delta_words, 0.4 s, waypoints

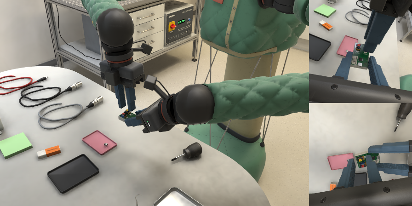R -72 436 645, 9 99 -7, 80 -11 -59, 24. L -49 459 615, -67 55 50, 60 0 80, 34. Camera 577, 0 56 83, 100 -1 0

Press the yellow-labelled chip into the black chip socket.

R left 8 down 3 away 5 tipnear 14 tipright 20 open 10 L right 1 down 5 tipaway 4 tipleft 6 close 34
